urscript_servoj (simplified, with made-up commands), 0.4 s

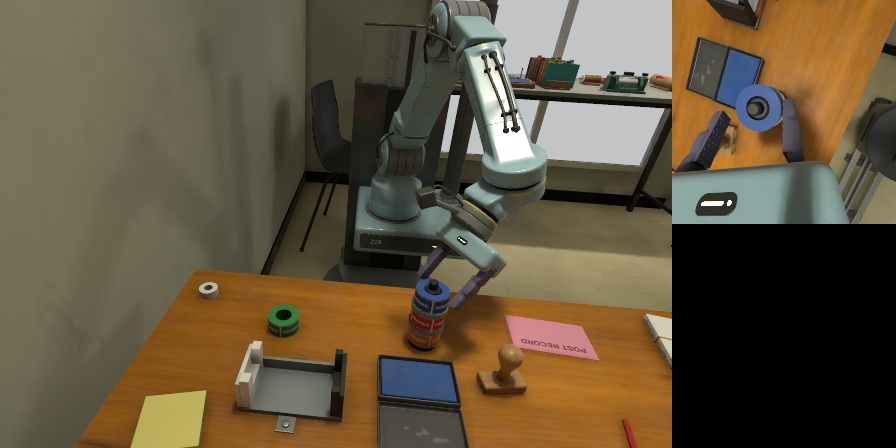R joints -12 31 1 97 -69 61 -89, 629 9 113, 32 -56 -76, -87 -50 0, 64. Torso joints 262. Camera 1126 -105 465, -87 -5 -49, -9 100 5
servoj([-0.2101, 0.5456, 0.0233, 1.6947, -1.2066, 1.0671, -1.5595])
rq_move(27)
set_torso([0.262])

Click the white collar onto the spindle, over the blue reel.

servoj([-0.1906, 0.4541, 0.0234, 1.7282, -1.1835, 1.0957, -1.6378])
rq_move(91)
